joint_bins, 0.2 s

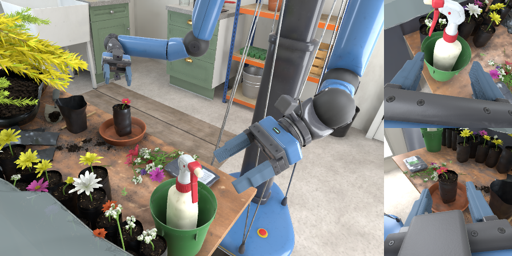R joints 63 5 84 74 -114 -107, 392 -390 148, 60 76 -24, 80 -57 18, 60. L joints 5 -1 108 41 -61 134, 579 132 183, 70 -51 -50, -59 -81 0, 76. Torso joints 735. Camera 950 281 518, -70 -46 -54, -58 81 7

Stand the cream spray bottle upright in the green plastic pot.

done
